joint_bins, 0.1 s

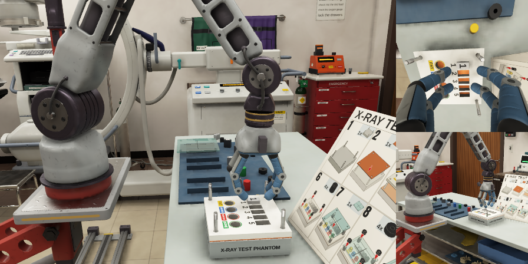R joints 17 24 122 -1 36 -14, 697 -135 94, -4 0 -100, 100 -4 -4, 47, tips 18 -27 147, 18 36 146, -18 25 146, -18 -25 146. Torso joints 425. Base. Camera 540 -774 405, 5 96 -26, 100 -6 -3

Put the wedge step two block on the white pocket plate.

122 123 129 126 132 133 80 128 128 128 128 126 128 128 128 128 128 128 128 128 128 128 128
